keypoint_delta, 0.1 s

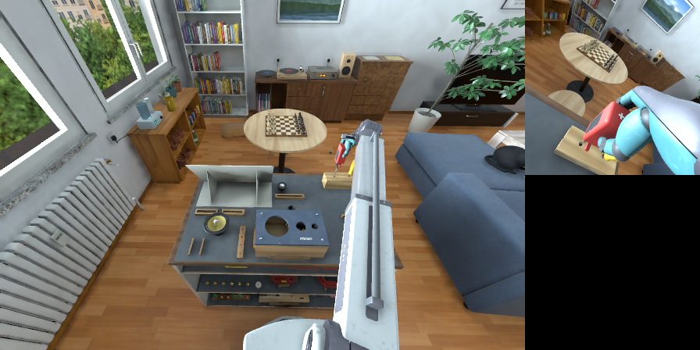R 425 612 824, -6 100 1, 8 0 100, 36, tips 16 19 122, 24 70 123, 7 71 123, -8 29 64, -17 31 56. Base. Camera 879, 0 69 73, 100 0 0

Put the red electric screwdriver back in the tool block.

R500504500501500515499501484t502530491i498486497m499484494r500500499l501500501 B500500500
